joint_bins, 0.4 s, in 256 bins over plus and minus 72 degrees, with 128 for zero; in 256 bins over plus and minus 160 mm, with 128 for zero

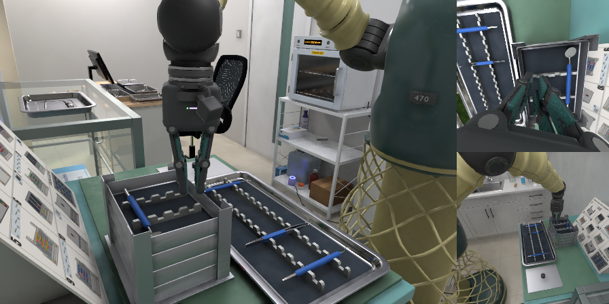R joints 127 21 36 91 -51 -57 -14, 837 -137 162, 1 0 -100, 82 -57 1, 12. Torso joints 660. Camera 1110 223 375, -66 -67 -35, -72 69 3

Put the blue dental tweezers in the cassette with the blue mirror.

142 118 118 151 137 146 187 28 127
